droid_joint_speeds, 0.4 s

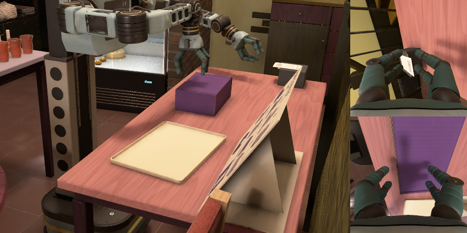R joints 92 22 -87 103 87 -92 80, 435 -17 909, 10 0 -100, 100 1 10, 77, tips 18 -47 131, 19 47 131, -19 47 131, -19 -47 131. L joints 31 78 -41 106 61 -26 16, 602 352 900, 83 -24 -50, -47 18 -87, 24, tips 19 20 131, 19 -20 131, -19 -20 131, -19 20 131. Torso joints 610. Base. Camera 924 -1469 1366, -33 86 -39, 93 37 3

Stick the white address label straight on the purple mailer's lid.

[0.08, 0.29, 0.03, -0.49, 0.18, -0.13, -0.76, 0.29, 0.000, 0.000, 0.000, 0.000, 0.000, 0.000, 0.000, 0.000, 0.000, 0.000, 0.000, 0.000, -0.61, -0.56, 0.51, -0.29, -1.71, 0.13, 1.22, 0.79, 0.000, 0.000, 0.000, 0.000, 0.000, 0.000, 0.000, 0.000, 0.000, 0.000, 0.000, 0.000, 0.001, 0.000, 0.000, 0.000]
